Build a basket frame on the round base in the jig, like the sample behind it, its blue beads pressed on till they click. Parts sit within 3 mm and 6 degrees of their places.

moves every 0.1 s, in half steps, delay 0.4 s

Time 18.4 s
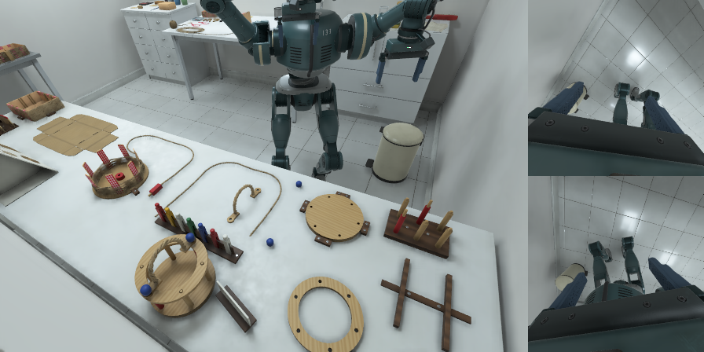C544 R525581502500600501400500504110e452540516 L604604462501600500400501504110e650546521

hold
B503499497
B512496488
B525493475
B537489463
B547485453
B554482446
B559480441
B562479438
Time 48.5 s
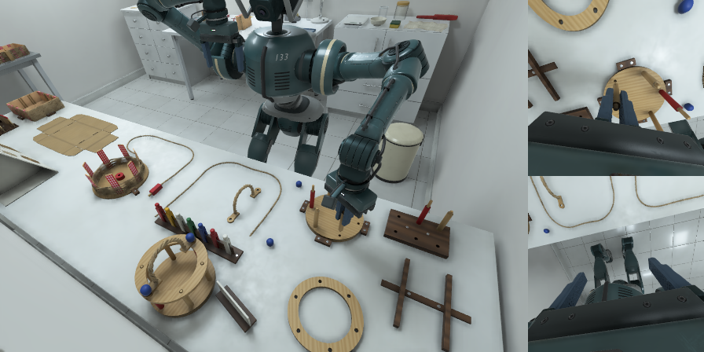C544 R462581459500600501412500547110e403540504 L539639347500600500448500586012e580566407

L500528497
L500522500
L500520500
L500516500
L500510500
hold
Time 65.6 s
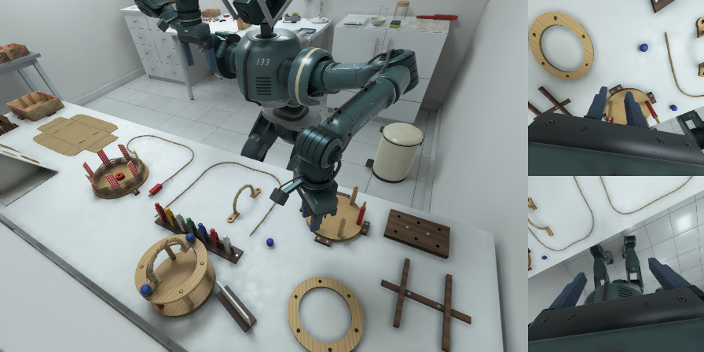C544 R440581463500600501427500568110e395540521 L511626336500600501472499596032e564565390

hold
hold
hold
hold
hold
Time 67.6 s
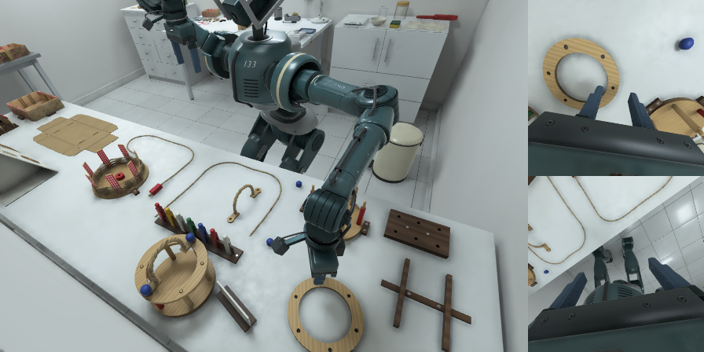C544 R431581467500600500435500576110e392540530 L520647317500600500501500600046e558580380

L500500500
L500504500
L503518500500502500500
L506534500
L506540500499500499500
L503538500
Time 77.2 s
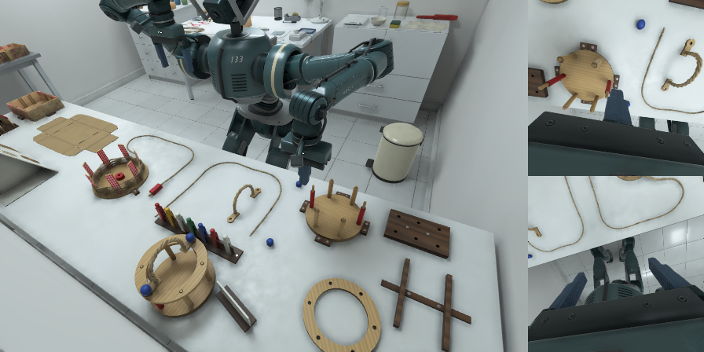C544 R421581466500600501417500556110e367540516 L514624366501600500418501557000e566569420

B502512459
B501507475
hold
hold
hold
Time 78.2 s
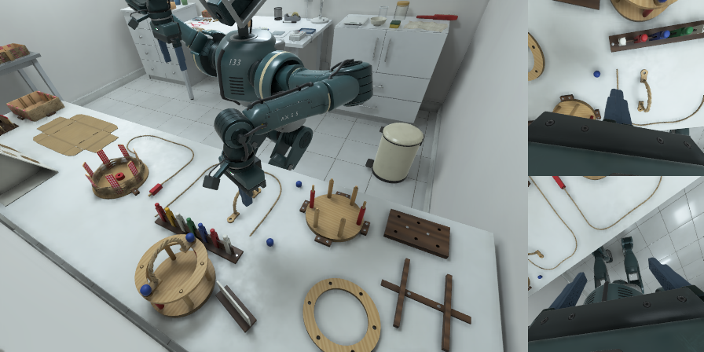C544 R418581473500600500435500576110e379540537 L479624353501600500436501577000e544569390

L559518452500520500538
L568528446500522500500
L572532444500522500500
L573534443500522500500
L573532443500524500500
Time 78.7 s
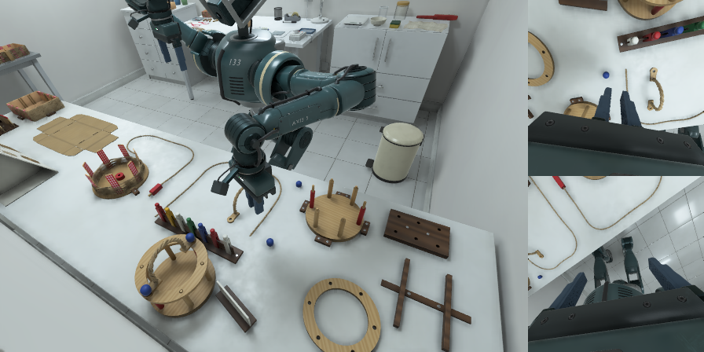C544 R418581473500600500435500576110e379540537 L486625347501600500443501582022e547572390

L573532440497524500500
L572532441499524499500
L573536443499524499500
L571536443500524500500
L564542447499522501500
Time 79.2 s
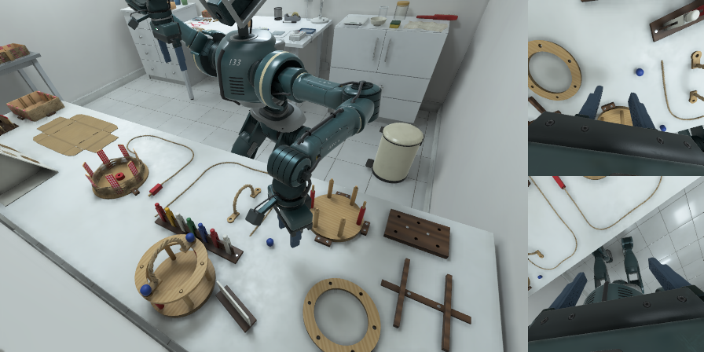C544 R418581473500600500435500576110e379540537 L505633332500600500461500592046e552582391

L553544456497520500500
L535544472499516499500
L514536485499510499500
L503522494
hold
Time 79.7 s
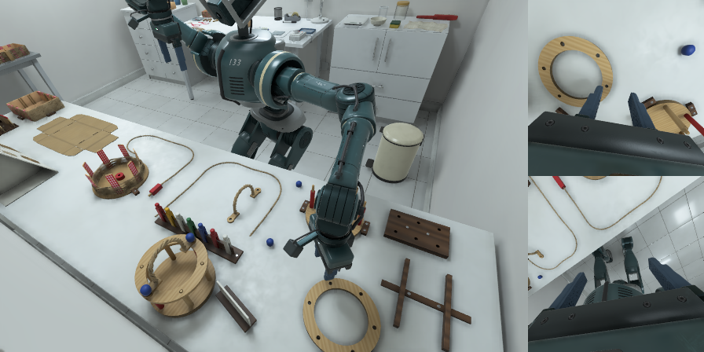C544 R418581473500600500435500576110e379540537 L524644317500600500481499598046e548581389

hold
hold
hold
hold
hold
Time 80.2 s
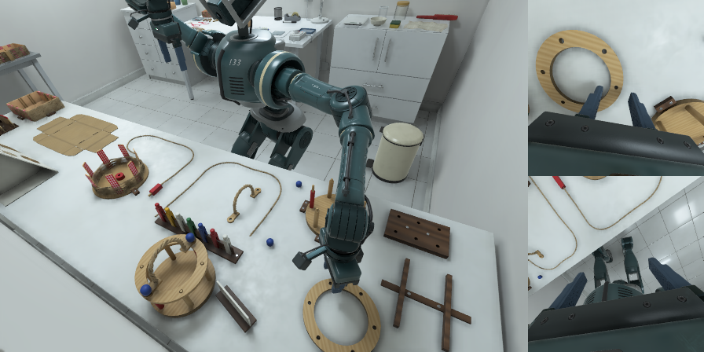C544 R418581473500600500435500576110e379540537 L527650315500600500487500599046e544582387

L500500503
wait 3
L501518499
L501536499
L501544499501500499500
L499538499
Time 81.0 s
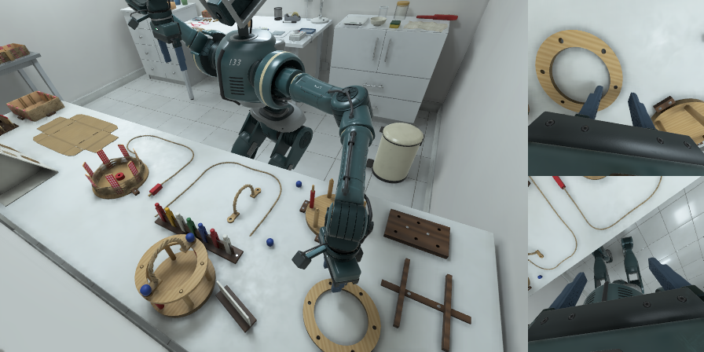C544 R418581473500600500435500576110e379540537 L527650315500600500487500599046e545582387

L499522499
hold
hold
L500500500500500500460
L500500500500500500460
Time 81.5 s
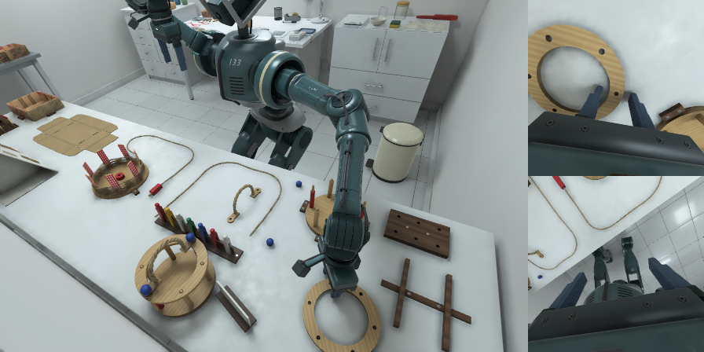C544 R418581473500600500435500576110e379540537 L527658315501600501487499599046e542584385

L500500500500500500460
L500500500500500500466
hold
hold
L500498500
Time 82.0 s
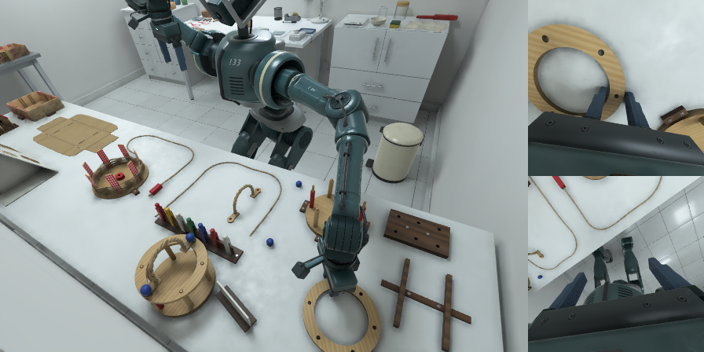C544 R418581473500600500435500576110e379540537 L527659315501600501487500599030e542584385

L500484500
L500468500
L500450500
L500440500
L500444500
L501460501
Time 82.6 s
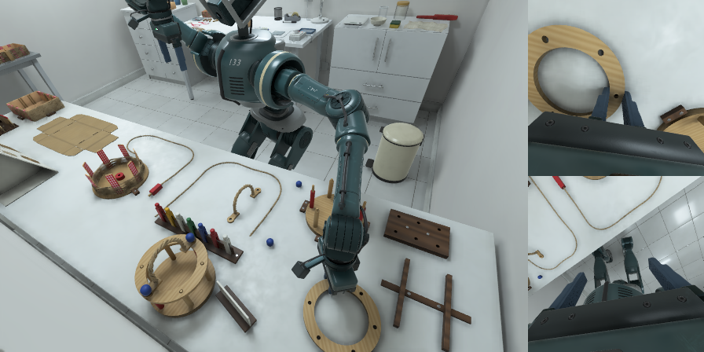C544 R418581473500600501435500576110e379540537 L527658315501600501487499599023e543584385

L500480500
L500494500
hold
hold
B500499504
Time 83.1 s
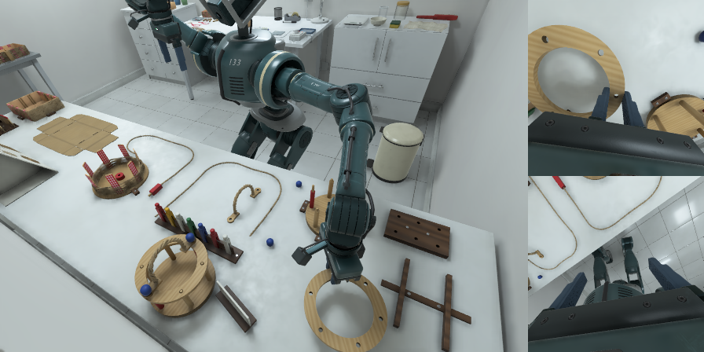C544 R418581473500600501435500576110e379540537 L527645315501600500487500599023e545581387

B500495516
B500490533
B500486549
B500483560
B500481567
B500480568
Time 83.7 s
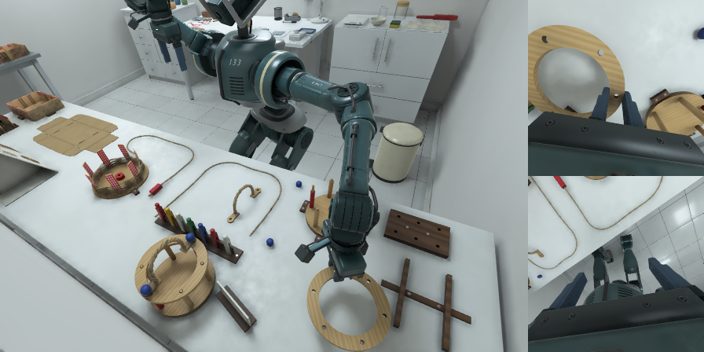C544 R418581472500600501433500574110e377540534 L532644317501600501484499599023e549580391

B500482565
B500484557
B500488544
B500492529
B500496513
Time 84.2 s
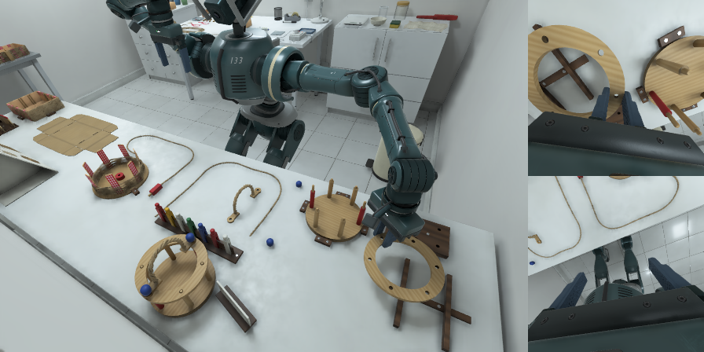C544 R420581466500600501419500559110e368540519 L564644338501600501464500593023e564580412

hold
hold
hold
hold
L500480500
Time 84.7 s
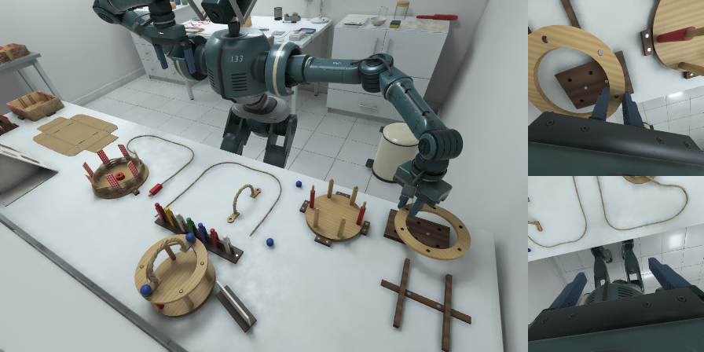C544 R423581462500600501412500547110e364540507 L583644356500600501451500587023e573580429

L496460502500496500500
L478440506500488500500
L456432511500482500500
L433442519500478500500
L413458525500478500500
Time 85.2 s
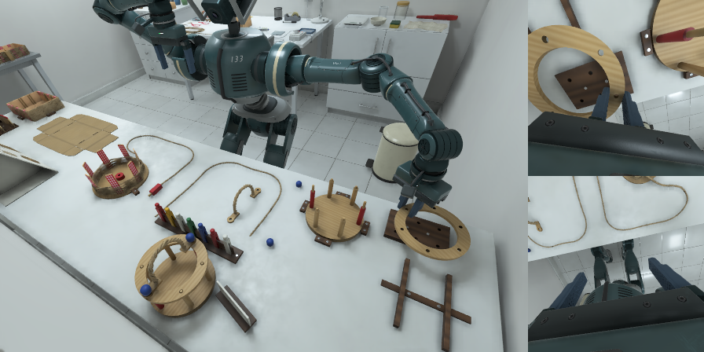C544 R423581462500600501412500547110e364540507 L583643355501600501452499587023e573580429

L403476530501476501500
L400486530501476501500
L399494528501476501500
L399496528500476500500
L399498528499476501500
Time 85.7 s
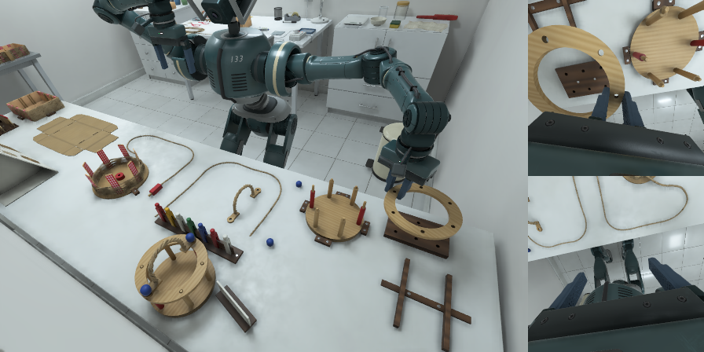C544 R423581462500600501412500547110e364540507 L570628359501600500438500579023e576577434

L398500530500476503500
L402504528501476501500
L412506524500478500500
L437514517500484500500
L462522511500490503500
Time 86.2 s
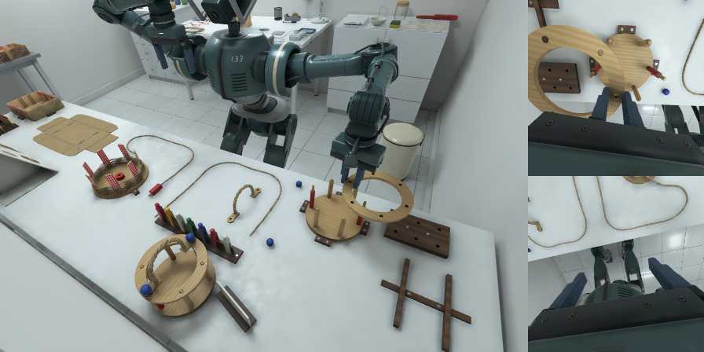C544 R423581462500600501412500547110e364540507 L543626367501600500422501563023e575574435

L485518505
hold
hold
hold
hold
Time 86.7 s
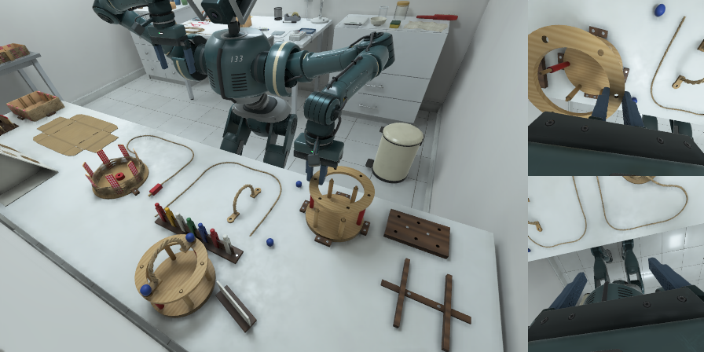C544 R423581462500600501412500547110e364540507 L524629373501600500413501549023e570567431

hold
L500498497
hold
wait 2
L500504500
L500508500
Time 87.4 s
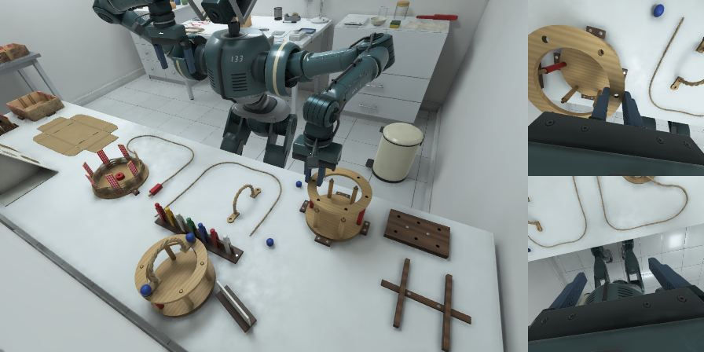C544 R423581462500600501412500547110e364540507 L523629373500600500413500549023e570568431

L500514500
L500518500
L500520500
L501518499
L500518500
L500518500
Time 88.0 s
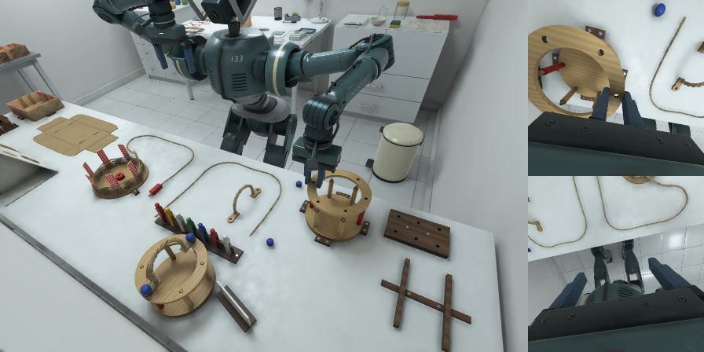C544 R423581462500600501412500547110e364540507 L523631373500600500413500549023e570568431

L500518500
L500516500
hold
L500502500
hold
